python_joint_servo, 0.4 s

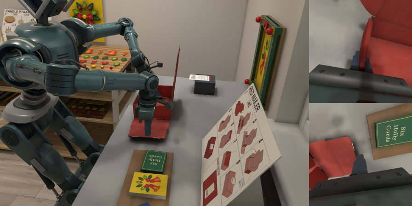R joints 101 38 -112 92 -82 74 -131, 502 -188 841, 1 1 -100, 4 -100 -1, 0. L joints 95 56 -117 121 45 -58 86, 481 224 807, 54 -2 -84, 4 -100 5, 9. Torso joints 310. Base. Camera 667 -1046 1408, -14 88 -45, 99 17 2
right.servo_j([1.756, 0.656, -1.952, 1.601, -1.430, 1.292, -2.281])
right.gripper.move(0.000)
left.servo_j([1.659, 0.979, -2.046, 2.113, 0.788, -1.015, 1.493])
left.gripper.move(0.009)
torso.move(0.310)
base.move(0.000, 0.000, 0.000)

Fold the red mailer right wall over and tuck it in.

right.servo_j([1.678, 0.611, -1.999, 1.568, -1.487, 1.201, -2.255])
left.servo_j([1.652, 0.989, -2.046, 2.110, 0.784, -0.994, 1.494])
left.gripper.move(0.000)
torso.move(0.311)
